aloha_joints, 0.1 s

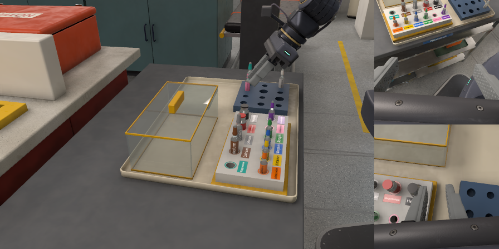R joints -2 21 20 119 97 -40 89, 500 -153 935, 61 -10 -79, -16 -99 0, 26. L joints -11 -36 -19 125 14 65 116, 273 218 1081, 43 -61 -66, -77 -63 8, 110. Torso joints 448. Camera 745 650 1287, -7 -86 -51, -99 11 -4
[-0.192, -0.630, -0.339, 2.188, 0.236, 1.141, 2.020, 1.00, -0.034, 0.374, 0.352, 2.077, 1.690, -0.702, 1.560, 0.23, 0.448]

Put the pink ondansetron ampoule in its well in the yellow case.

[-0.191, -0.631, -0.338, 2.188, 0.235, 1.141, 2.021, 1.00, 0.074, 0.281, 0.301, 2.134, 1.686, -0.601, 1.492, 0.23, 0.448]
